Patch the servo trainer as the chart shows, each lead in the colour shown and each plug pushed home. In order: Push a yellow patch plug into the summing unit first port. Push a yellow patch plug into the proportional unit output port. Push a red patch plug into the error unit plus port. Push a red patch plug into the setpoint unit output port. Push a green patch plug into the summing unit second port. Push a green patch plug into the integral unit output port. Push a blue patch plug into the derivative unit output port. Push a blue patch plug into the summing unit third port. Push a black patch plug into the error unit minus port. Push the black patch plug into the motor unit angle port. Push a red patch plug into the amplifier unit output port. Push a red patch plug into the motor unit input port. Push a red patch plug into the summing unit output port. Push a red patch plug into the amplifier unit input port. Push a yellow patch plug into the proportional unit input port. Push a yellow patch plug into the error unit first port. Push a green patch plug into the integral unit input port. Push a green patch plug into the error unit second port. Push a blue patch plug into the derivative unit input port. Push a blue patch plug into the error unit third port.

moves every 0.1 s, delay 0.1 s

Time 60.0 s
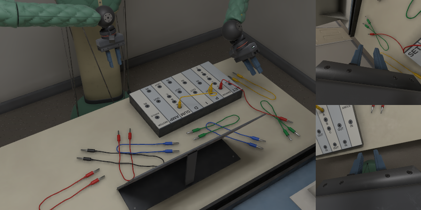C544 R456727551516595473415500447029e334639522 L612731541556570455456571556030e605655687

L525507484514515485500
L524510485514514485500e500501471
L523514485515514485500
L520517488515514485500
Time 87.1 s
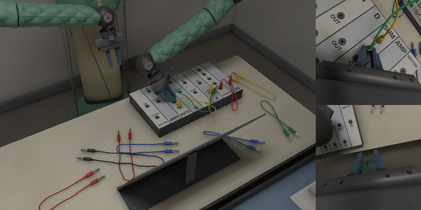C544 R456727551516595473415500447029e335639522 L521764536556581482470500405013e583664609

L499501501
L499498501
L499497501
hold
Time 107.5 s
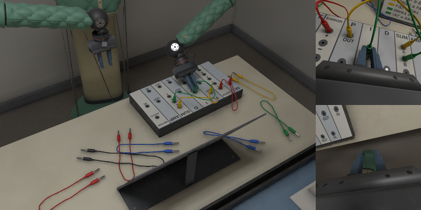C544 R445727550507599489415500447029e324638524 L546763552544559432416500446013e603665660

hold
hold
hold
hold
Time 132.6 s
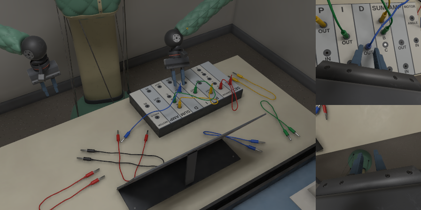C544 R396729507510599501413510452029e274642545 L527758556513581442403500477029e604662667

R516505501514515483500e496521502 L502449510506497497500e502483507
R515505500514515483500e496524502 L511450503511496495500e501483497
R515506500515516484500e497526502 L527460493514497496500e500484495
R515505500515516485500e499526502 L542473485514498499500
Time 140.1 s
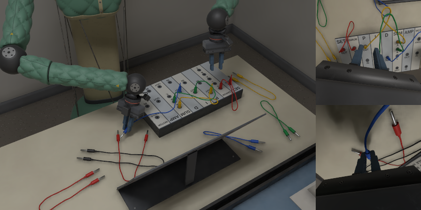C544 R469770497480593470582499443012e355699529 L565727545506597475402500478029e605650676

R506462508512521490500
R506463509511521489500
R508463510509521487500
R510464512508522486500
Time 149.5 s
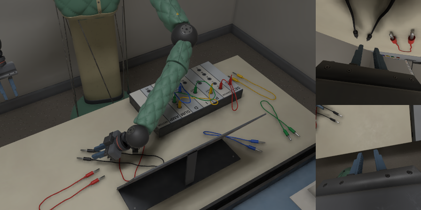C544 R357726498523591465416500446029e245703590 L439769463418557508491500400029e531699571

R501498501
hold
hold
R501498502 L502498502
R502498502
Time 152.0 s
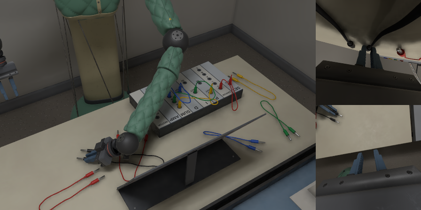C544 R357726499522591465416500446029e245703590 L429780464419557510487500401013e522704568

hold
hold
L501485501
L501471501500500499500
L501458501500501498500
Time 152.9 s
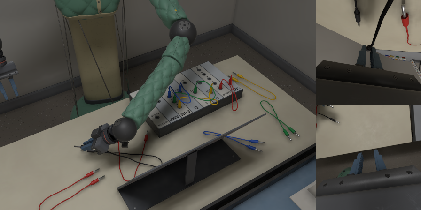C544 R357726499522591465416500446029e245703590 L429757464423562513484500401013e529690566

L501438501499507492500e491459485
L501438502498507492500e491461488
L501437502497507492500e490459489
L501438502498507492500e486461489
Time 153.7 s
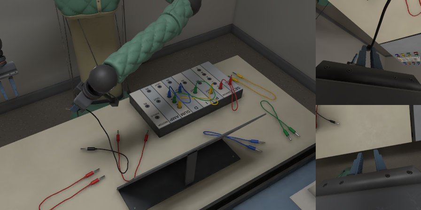C544 R357726499522591465416500446029e245702590 L429704464444580521464500407013e529650560

L502436501497507492500e477462493
L501437502496507492500e475463493
L500439503496506492500e474465494
L501440503496506493500e473467494
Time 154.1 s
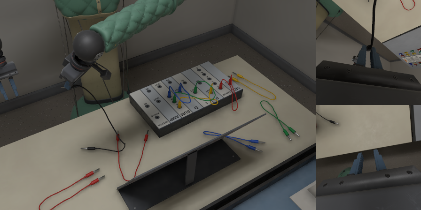C544 R357726499522591465416500446029e245703590 L429677464456587522455500411013e524631559

L500437503496507493500e471466496
L500438504496507493500e470467497
L499440506496506493500e470468498
L497441508495506493500e470469499
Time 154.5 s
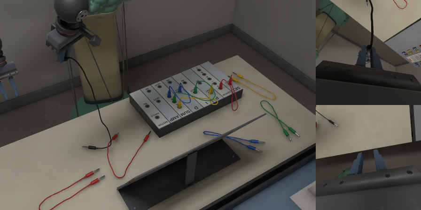C544 R357726499522591465416500446029e245703590 L429650465468593520446500416013e517614560

L497440510495507493500e470469501
L494442515495507493500e471470503
L491445521494506493500e475470504
L484464533494506493500e487477506
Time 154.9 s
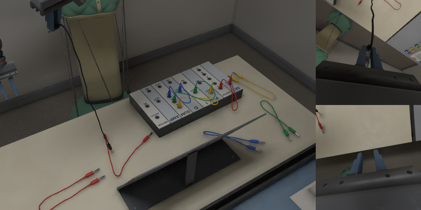C544 R357726499522591465416500446029e245703590 L427625468480597516438500421013e509598563

L479487542495507493500e498485508
L484514544495507494500e509496505
L492532542495506495500e518505504
L507542540494506495500e527510506
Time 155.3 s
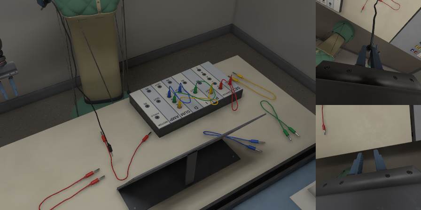C544 R357726499522591465416500446029e246703590 L419618485492599508430500428013e512588569

L520542538494507495500e532510509
L529539536494507495500
L534537534494506495500
L538537532494506494500
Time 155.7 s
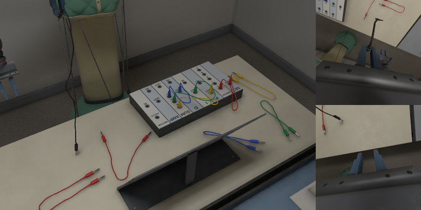C544 R358726498522591465416500446029e246704590 L425637500500600499424499436013e529590575

L540534530494506495500e536513517
L542533528494507495500e537513520
L544532527494507495500e537515521
L546532526493506495500e538518523
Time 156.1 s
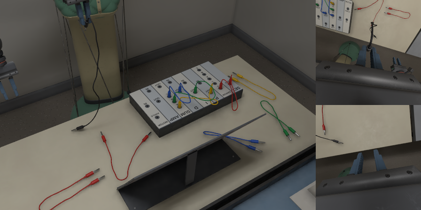C544 R357726499522591465416500446029e245703590 L440651512507599490418500442013e547595585

L546530525493506495500e538518526
L547530525493506496500e537520528
L548529524493506496500e537521531
L548528523493507496500e537523534
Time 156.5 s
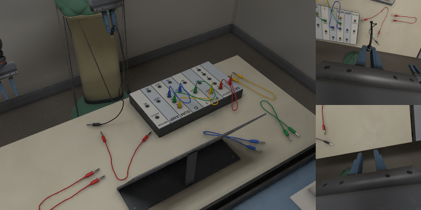C544 R358726499522591465416500446029e245703590 L463667524513596477412500452013e566602599

L547528523493507496500e535525536
L548528522493506496500e535527540
L549527522492506496500e534529544
L549528522492506497500e534533549
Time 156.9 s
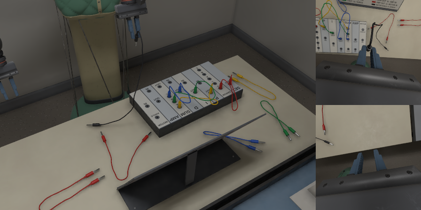C544 R358726499522591465416500446029e245703590 L484680533515592465408500461013e583612617

L548527522492506497500e530532552
L549527522492506497500e528533558
L549527521492506498500e525536562
L549528521493506498500e521535565
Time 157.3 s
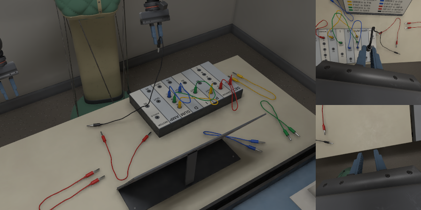C544 R358726499522591465416500446029e245703590 L503691541515587453405500469013e598626643

L548529522493505498500
L547528521496503499500
L549529521
L548529521
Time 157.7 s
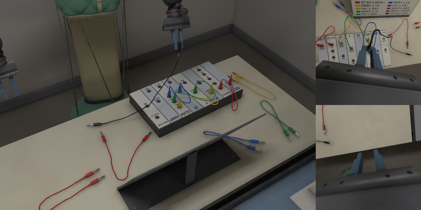C544 R358726499522591465416500446029e245703590 L527706551513581443403500478013e605642674

L546529521
L546530521
L546530521
L545531520
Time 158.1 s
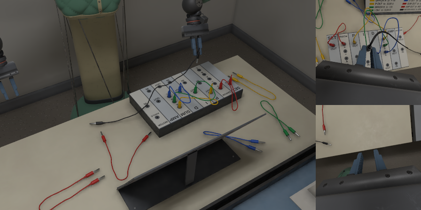C544 R358726499522591465416500446029e246704590 L546718559513581443403500478013e604652699

L544533520
L535535516e495507519
L527539513e498506507
L514536506499500499500e502499492
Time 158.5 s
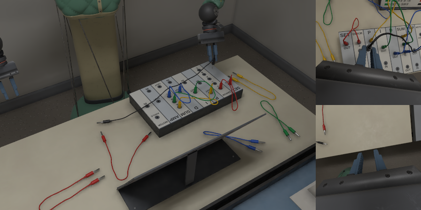C544 R358726499522591465416500446029e246704590 L567736568513581443403500478013e602656714

L503534503e506494481
L498526501
L498518501
L499508501
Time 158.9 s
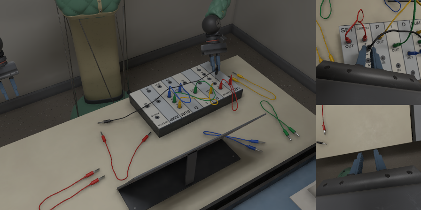C544 R358726499522591465416500446029e246704590 L571751570513581443403500478013e602655711

L499501502
hold
hold
hold
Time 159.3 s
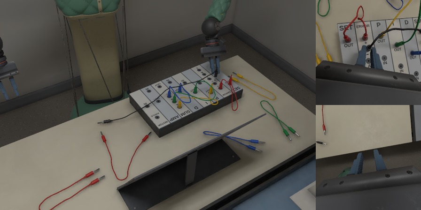C544 R358726499522591465416500446029e246704590 L571753570513581443403500478013e603655709

hold
L498498500
L497499499
hold
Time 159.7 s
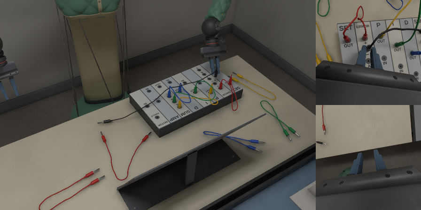C544 R358726499522591465416500446029e246704590 L571753570513581443403500478013e603655709

hold
L501501500
L502504500
L501504500
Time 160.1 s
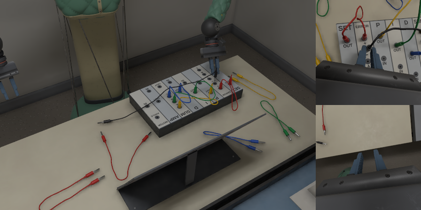C544 R358726499522591465416500446029e246704590 L571754569513581443403500478013e603655708

L500504501
L499505501
L499505501
L499503501
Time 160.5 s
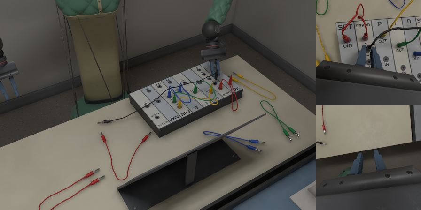C544 R358726499522591465416500446029e246704590 L571757569513581443403500478013e603655707

hold
hold
hold
L499503501
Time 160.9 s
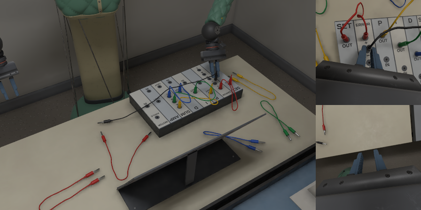C544 R358726499522591465416500446029e246704590 L571758569513581443402500478013e603656706

L499508501
L499510501
L499510501
L499509501
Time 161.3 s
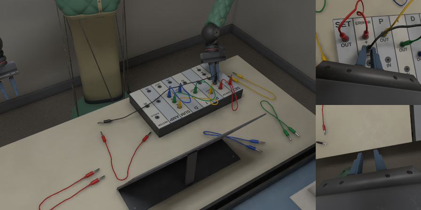C544 R358726499522591465416500446029e246704590 L571761569513581442403500478013e604656704

L499511502
L500511501501500500500
L500509501
hold
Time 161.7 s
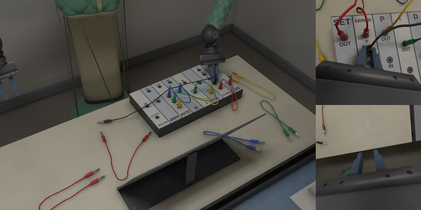C544 R358726499522591465416500446029e246704590 L571764569514580442403501478013e604656702

hold
L500501501
L500497501
hold
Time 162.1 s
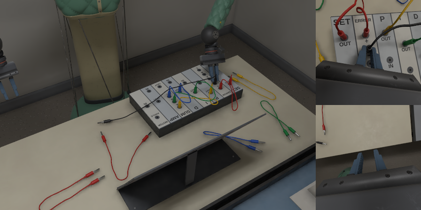C544 R358726499522591465416500446029e246704590 L571764569514580442403501478013e604656702

hold
hold
hold
L499497501500500500516
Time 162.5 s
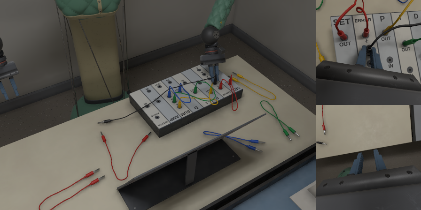C544 R358726499522591465416500446029e246704590 L571764569513581443402500478013e604656703

hold
hold
hold
L499498501
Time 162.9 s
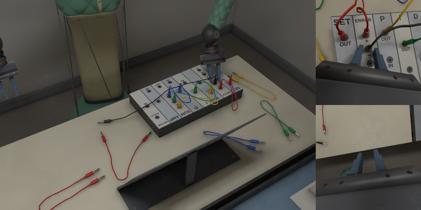C544 R358726499522591465416500446029e246704590 L571764569513581443402500478029e604656703

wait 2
L498485506
L497471512
L496459515500499500500
L493452514502497500500
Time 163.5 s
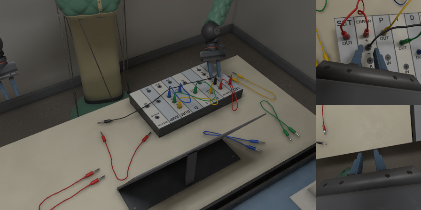C544 R358726498522591465416500446029e246704590 L571758571513581443402500478029e603655709

L487450507507492502500
L478453498513487504500
L463465487516485506500
L452479478517484507500
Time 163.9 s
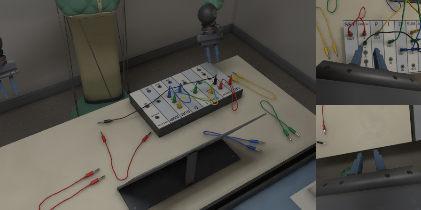C544 R358726499522591465416500446029e246704590 L567739575516585450405500470029e602654713

L447487474516483508500
L444490474516483509500
Re502501498 L446493475515484510500e497490411
L445495474514483511500e491490413
